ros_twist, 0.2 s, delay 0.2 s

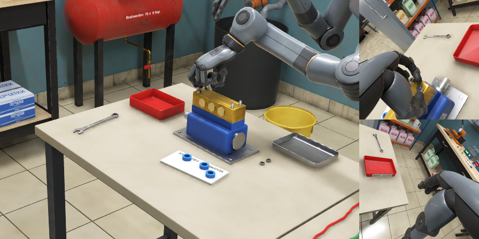R 480 -174 263, 0 0 -100, 100 0 0, 96, tips 17 -13 122, 29 106 123, 6 107 125, -18 107 121. L 565 166 144, -1 0 -100, -95 -33 1, 9, tips 17 -28 107, 25 -63 109, 6 -44 70, -13 -40 62. Base. Camera 634 1745 787, 0 -90 -43, -100 -3 5

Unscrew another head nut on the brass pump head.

right_twist: {linear: {x: 0.000, y: 0.000, z: 0.000}, angular: {x: 0.00, y: 0.00, z: 0.00}}
right_gripper: {position: 0.096}
right_thumb: {thumb_x: 0.000, thumb_y: 0.000, thumb_z: 0.000}
right_index: {index_x: 0.000, index_y: 0.000, index_z: 0.000}
right_middle: {middle_x: 0.000, middle_y: 0.000, middle_z: 0.000}
right_ring: {ring_x: 0.000, ring_y: 0.000, ring_z: 0.000}
left_twist: {linear: {x: 0.007, y: -0.001, z: -0.001}, angular: {x: -0.01, y: 0.01, z: -1.74}}
left_gripper: {position: 0.008}
left_thumb: {thumb_x: 0.000, thumb_y: 0.000, thumb_z: 0.000}
left_index: {index_x: 0.000, index_y: 0.000, index_z: 0.000}
left_middle: {middle_x: 0.000, middle_y: 0.001, middle_z: 0.006}
left_ring: {ring_x: 0.000, ring_y: 0.001, ring_z: 0.005}
cmd_vel: {linear: {x: 0.000, y: 0.000}, angular: {z: 0.00}}
